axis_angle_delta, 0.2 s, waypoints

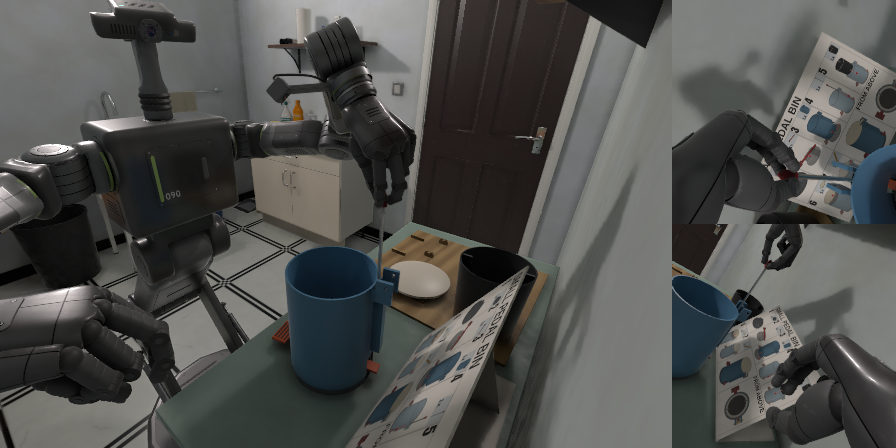R 565 -313 1137, 17 39 -91, 37 83 42, 20, tips 15 30 125, 24 64 125, 6 64 125, -10 40 66, -21 39 60. L 595 41 1209, 9 22 -97, -90 43 1, 5, tips 15 -36 125, 24 -53 125, 6 -58 125, -10 -42 57, -21 -41 52. Base. Camera 825 -353 1383, -56 70 -44, 78 63 1

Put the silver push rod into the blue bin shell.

right position: 0.0 0.0 0.0; gripper: 2.0; thumb: 0.0 0.0 0.0; middle: 0.0 0.0 0.0; ring: 0.0 0.0 0.0; little: 0.0 0.0 0.0
left position: 0.0 0.1 -0.7; rotation: 0.39 0.71 0.59 0.1; gripper: 0.0; thumb: 0.0 -0.6 -0.2; index: 0.0 0.2 -0.1; middle: 0.0 0.5 -0.2; ring: 0.0 0.0 0.0; little: 0.1 0.0 0.0
base: 0.0 0.0 0.0
